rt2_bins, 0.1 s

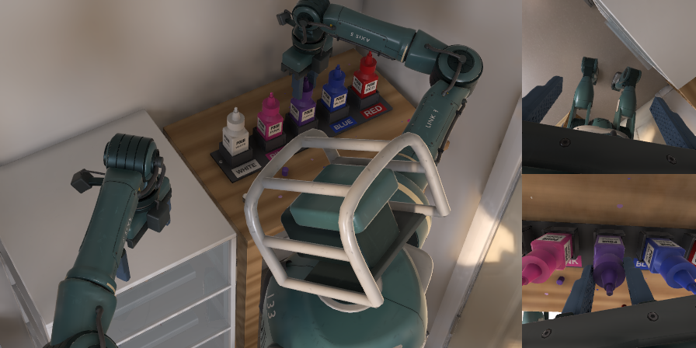R 327 -531 124, 0 -1 -100, -26 -96 1, 35. L 348 58 274, 0 0 -100, 0 -100 0, 110. Base. Camera -120 653 1336, 27 -59 -77, -89 -45 3

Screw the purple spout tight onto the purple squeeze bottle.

0 128 128 127 128 128 126 197 128 128 128 128 128 128 0 128 128 128
